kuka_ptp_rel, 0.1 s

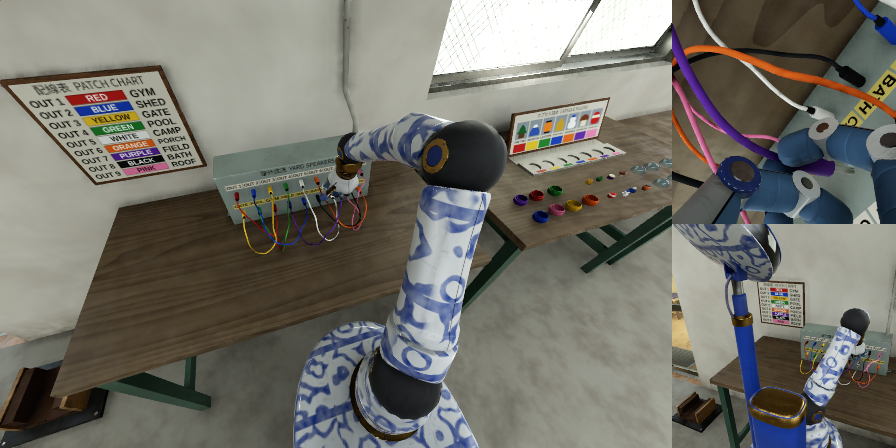R joints 39 30 40 101 -28 35 10, 608 -63 142, 38 1 -93, 92 5 38, 14, tips 0 29 103, 8 0 129, -8 0 129. Torso joints 484. Base. Camera 15 128 706, 63 -19 -75, -29 -96 0

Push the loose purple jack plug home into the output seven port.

PTP_REL {A1 -0.80, A2 1.39, A3 -0.45, A4 -1.65, A5 -0.50, A6 0.41, A7 -0.22}
GRIP(0.0)
